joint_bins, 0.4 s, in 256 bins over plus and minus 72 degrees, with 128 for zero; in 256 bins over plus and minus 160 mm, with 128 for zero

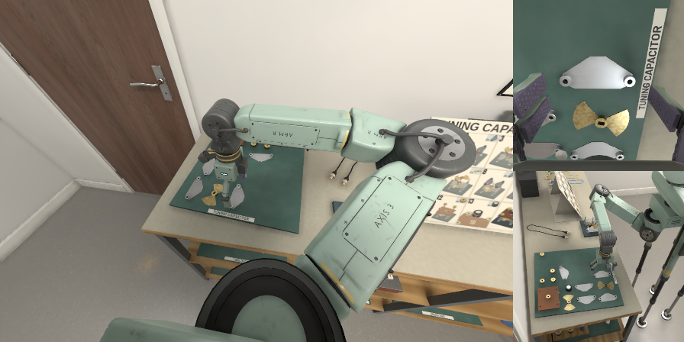R joints 47 107 -77 131 -69 88 0, 543 130 53, -1 0 -100, -100 8 1, 108. Torso joints 587. Base. Camera 234 12 495, 67 10 -74, 15 -99 0

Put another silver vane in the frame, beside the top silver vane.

128 128 127 128 127 127 128 229 128 128 128 128
